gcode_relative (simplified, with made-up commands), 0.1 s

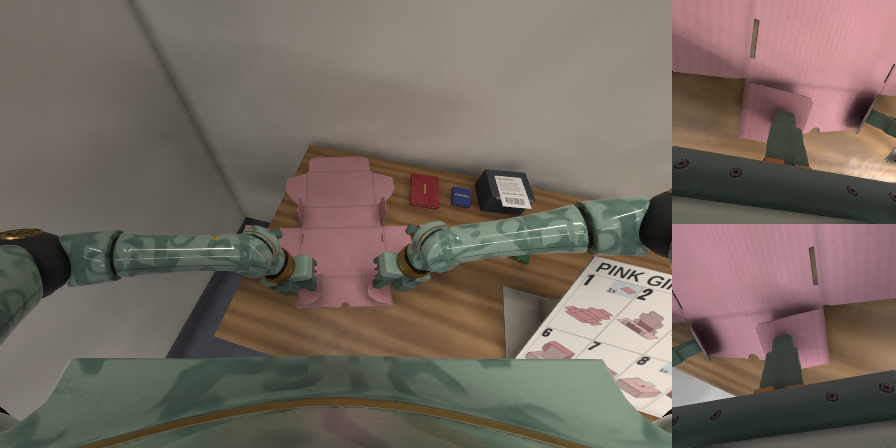R 324 -103 838, -1 40 -92, 2 -92 -40, 0. L 317 61 839, 1 -41 -91, 2 -91 41, 0. Base. Head 0 57. Camera 112 0 1436, 54 0 -84, 0 -100 0

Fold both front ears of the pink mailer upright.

T1 G91 G1 X-0.3 Y2.6 Z-6.1
T2 G91 G1 X0.1 Y-2.4 Z-5.3 A0.0 B0.0 C0.0 S0.1
